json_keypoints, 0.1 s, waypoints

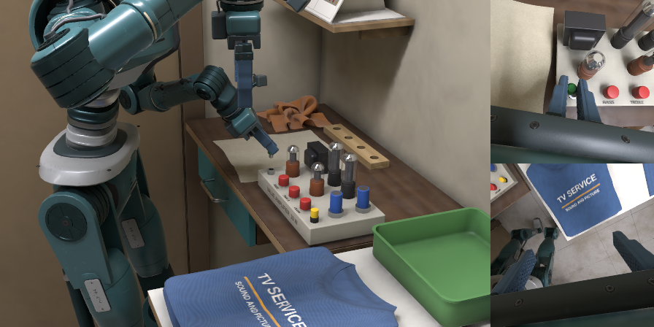R 330 -330 1209, 0 1 -100, 16 -99 -1, 110. L 337 153 906, 62 18 -77, 26 -96 -1, 14. Base. Camera 457 -1409 1567, -10 91 -41, 99 11 -1
{"right": {"points": [329.9, -331.4, 1329.4, 319.6, -266.1, 1210.0, 340.8, -394.4, 1208.8]}, "left": {"points": [262.6, 132.0, 998.2, 341.3, 136.9, 906.2, 332.5, 169.5, 906.5]}, "base": [0.0, 0.0, 0.000]}

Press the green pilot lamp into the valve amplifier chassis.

{"right": {"points": [329.8, -331.4, 1329.5, 319.5, -266.2, 1210.1, 340.6, -394.4, 1208.9]}, "left": {"points": [264.8, 121.6, 990.7, 341.6, 131.4, 898.4, 336.6, 151.1, 898.6]}}
